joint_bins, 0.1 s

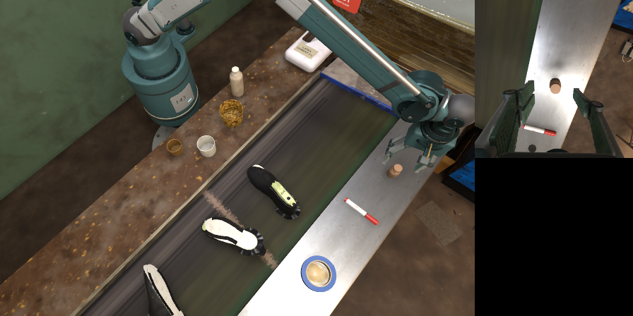R joints -15 53 119 0 90 -90, 1044 273 110, 0 0 -100, 97 26 0, 92. Torso joints 53. Camera 954 -373 1040, -34 27 -90, 73 68 -8

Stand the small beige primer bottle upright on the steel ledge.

127 121 127 128 128 129 190 128
